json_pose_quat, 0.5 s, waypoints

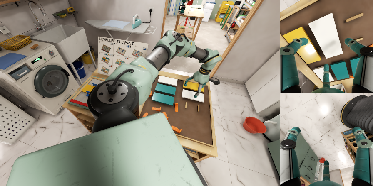R 346 -477 267, 0 0 -100, 0 100 0, 142, tips 0 -82 147, 71 41 147, -71 41 147. L 576 432 77, -1 -1 -100, -49 -87 1, 109, tips 0 62 146, 54 -31 147, -54 -31 147. Base. Head 71 50. Camera 51 72 642, 21 61 -76, 95 -33 0
{"right": {"position": [0.346, -0.477, 0.267], "rotation": [0.001, 0.000, -1.000, -0.001], "gripper": 0.142, "thumb": [0.000, -0.082, 0.147], "index": [0.071, 0.041, 0.147], "middle": [-0.071, 0.041, 0.147]}, "left": {"position": [0.576, 0.432, 0.077], "rotation": [0.004, 0.968, -0.251, -0.003], "gripper": 0.109, "thumb": [0.000, 0.062, 0.146], "index": [0.054, -0.031, 0.147], "middle": [-0.054, -0.031, 0.147]}, "base": [0.000, 0.000, 0.000], "head": [1.239, 0.870]}

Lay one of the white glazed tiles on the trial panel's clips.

{"right": {"position": [0.345, -0.477, 0.267]}, "left": {"position": [0.598, 0.418, 0.061], "rotation": [-0.002, 0.947, -0.322, 0.000], "thumb": [0.000, 0.062, 0.147], "index": [0.055, -0.031, 0.147]}, "base": [0.000, 0.000, -0.001], "head": [1.238, 0.870]}
